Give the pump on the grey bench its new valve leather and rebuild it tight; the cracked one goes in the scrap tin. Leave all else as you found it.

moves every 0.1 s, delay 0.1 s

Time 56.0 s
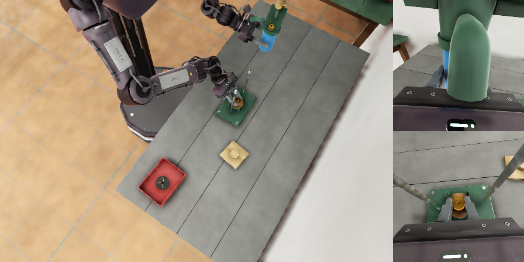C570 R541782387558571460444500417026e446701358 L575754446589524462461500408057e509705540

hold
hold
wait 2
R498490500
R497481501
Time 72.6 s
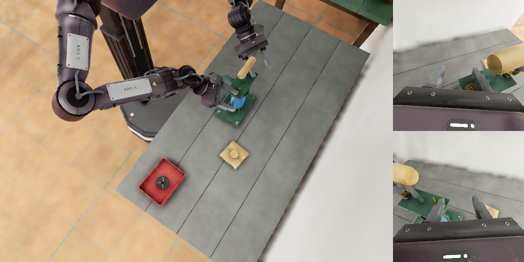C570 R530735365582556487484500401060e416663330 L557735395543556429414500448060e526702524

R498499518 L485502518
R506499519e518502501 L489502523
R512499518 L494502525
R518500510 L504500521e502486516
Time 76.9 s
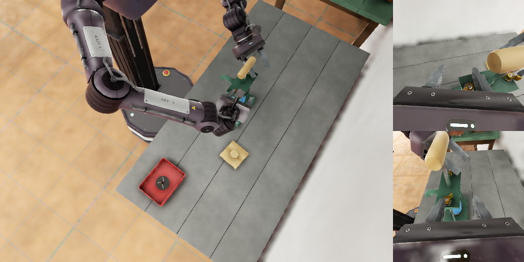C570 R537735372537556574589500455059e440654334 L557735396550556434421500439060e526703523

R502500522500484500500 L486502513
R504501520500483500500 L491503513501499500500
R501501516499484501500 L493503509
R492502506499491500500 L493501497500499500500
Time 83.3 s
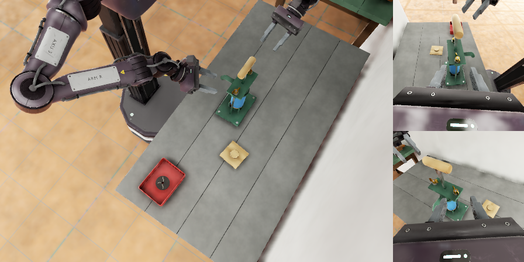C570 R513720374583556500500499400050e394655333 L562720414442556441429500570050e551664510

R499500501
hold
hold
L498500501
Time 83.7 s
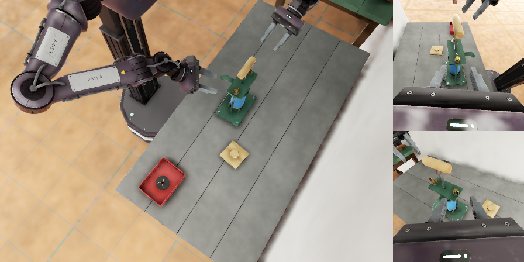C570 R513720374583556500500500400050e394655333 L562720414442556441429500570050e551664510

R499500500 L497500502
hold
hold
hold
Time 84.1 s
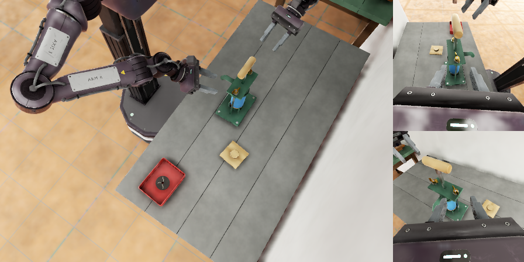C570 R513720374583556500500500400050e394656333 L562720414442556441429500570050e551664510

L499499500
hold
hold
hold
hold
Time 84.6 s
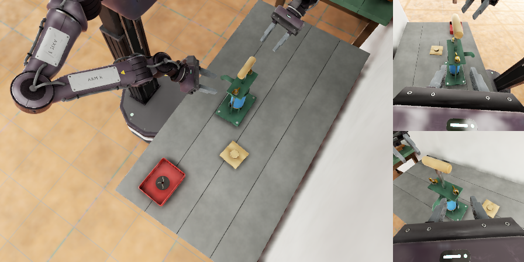C570 R513720374583556500500500400050e394656333 L562720414442556441429500570050e551664510

hold
hold
hold
hold
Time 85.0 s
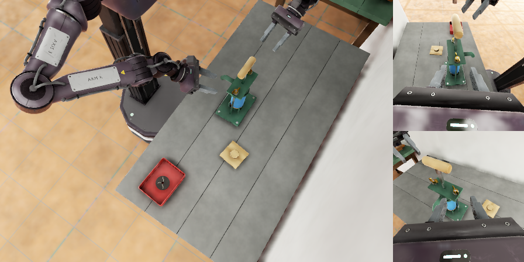C570 R513720374583556500500500400050e394656333 L562720414442556441429500570050e551664510

hold
hold
hold
hold
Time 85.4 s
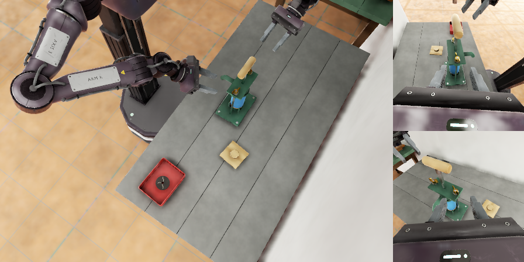C570 R513720374583556500500500400050e394656333 L562720414442556441429500570050e551664510

done
